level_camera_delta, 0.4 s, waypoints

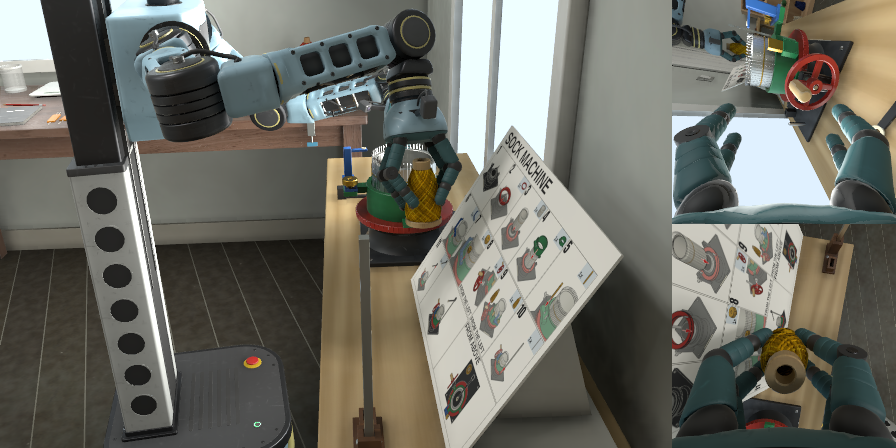R 104 358 844, 7 91 -42, -98 0 -18, 20, tips 19 -18 130, 19 18 130, -19 22 131, -19 -21 130. L 131 426 1332, 7 28 -96, -20 95 26, 100, tips 19 58 131, 19 -58 131, -19 -58 131, -19 58 131. Base. Camera 1321, -2 42 91, 100 4 0

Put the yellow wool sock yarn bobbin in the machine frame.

R548482627500507500485t500515494i500477489m500471487r500527488 L512502508521511447499t500500500i500500500m500500500r500500500 B500500500
